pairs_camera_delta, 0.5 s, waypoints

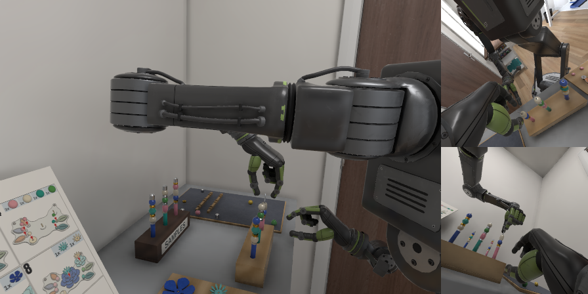R 190 204 708, -95 18 25, -18 -98 2, 15, tips 15 26 125, 15 68 125, 7 43 74, -10 40 66, -22 39 60. L 113 112 681, -3 98 20, -95 -9 30, 14, tips 15 -27 125, 15 -68 126, 6 -43 74, -10 -41 65, -21 -39 59. Base. Camera 404, 3 -98 -21

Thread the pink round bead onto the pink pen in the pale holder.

R: position x=+0 y=+0 z=-1 grip=-1 thumb thumb_x=+0 thumb_y=+0 thumb_z=+0 index index_x=+0 index_y=+1 index_z=+1 ring ring_x=+0 ring_y=+0 ring_z=+0 little little_x=+0 little_y=+0 little_z=+0 | L: position x=+1 y=-29 z=-6 rotation rx=+0.2 ry=-0.5 rz=+0.0 thumb thumb_x=+0 thumb_y=+0 thumb_z=+0 index index_x=+0 index_y=+0 index_z=+0 middle middle_x=+0 middle_y=-1 middle_z=-1 ring ring_x=+0 ring_y=+1 ring_z=+0 little little_x=+1 little_y=+0 little_z=+0 | base forward=+0 left=+0 turn_left=+0.0
